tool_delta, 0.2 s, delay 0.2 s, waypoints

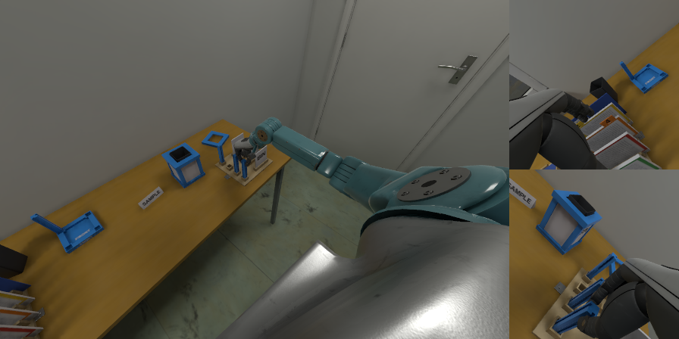R -44 538 545, 0 100 0, -76 0 65, 4, tips 15 31 124, 16 57 125, 6 44 72. L -530 382 -19, 0 100 0, 84 0 -54, 96, tips 15 12 123, 21 -106 124, 4 -106 125. Base. Head -39 47. Camera 654, 0 73 68, 100 0 0

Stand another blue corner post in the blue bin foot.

R500500485500500501496t501509498i501491497m500500496 L501499501500500500500 B500500500 E501500
